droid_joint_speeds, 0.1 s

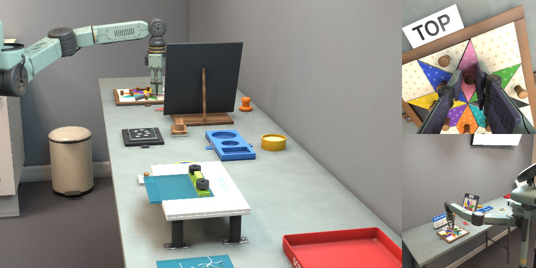R joints -64 101 88 66 81 96 21, 772 321 36, 0 0 -100, -40 -92 0, 22. Torso joints 604. Base. Camera 391 -1992 589, 22 93 -30, 97 -23 1

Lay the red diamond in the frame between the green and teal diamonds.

[0.03, 0.09, -0.05, -0.05, -0.06, 0.09, 0.00, 0.82, 0.000, 0.000, 0.000, 0.00]
